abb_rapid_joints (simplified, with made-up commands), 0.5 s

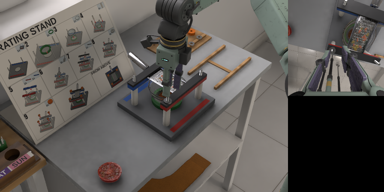R joints 15 113 -69 120 -60 96 78, 455 293 160, 0 0 -100, 53 -85 0, 31. Torso joints 584. Base. Camera -204 772 882, 63 -38 -68, -51 -86 0
MoveAbsJ [14.8,112.6,-69.1,119.6,-60.0,95.5,78.3], v10, fine, tool0;
g_MoveTo 30.9;
Set_torso [584.5];
Set_base [0.0,0.0,0.0];

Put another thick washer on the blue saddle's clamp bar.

MoveAbsJ [29.7,107.0,-64.7,117.9,-62.6,102.9,62.6], v300, fine, tool0;
g_MoveTo 33.9;
Set_base [-0.2,0.2,0.0];
